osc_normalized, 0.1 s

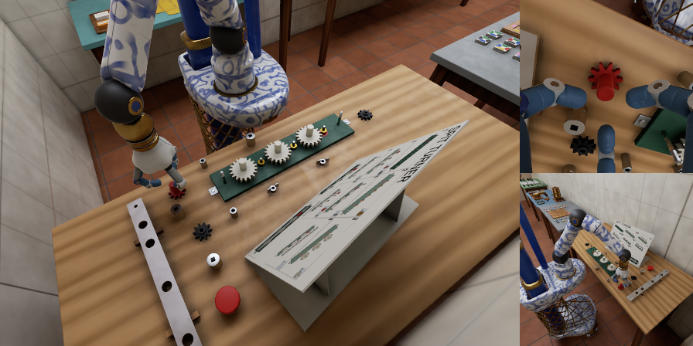R 346 -339 904, 0 0 -100, 14 99 0, 41, tips 0 -29 133, 25 14 132, -25 14 133. Base. Camera 771 -299 1423, -51 26 -82, 52 86 -5

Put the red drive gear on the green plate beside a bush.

[0.000, -0.005, -0.020, 0.001, -0.006, 0.008, 0.42, 0.000, 0.000, 0.000, 0.000, 0.000, 0.000, 0.000, 0.000, 0.000, 0.000, 0.000, 0.000]
